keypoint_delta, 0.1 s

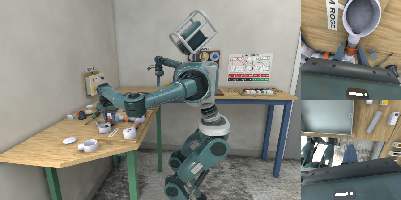R 58 274 1506, -5 100 0, -9 0 100, 0. L -249 389 976, 2 97 23, -98 -2 20, 36. Base. Camera 1277, -1 26 96, 100 4 0

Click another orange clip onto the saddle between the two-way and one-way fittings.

R500500500 L496504500515503491495500495
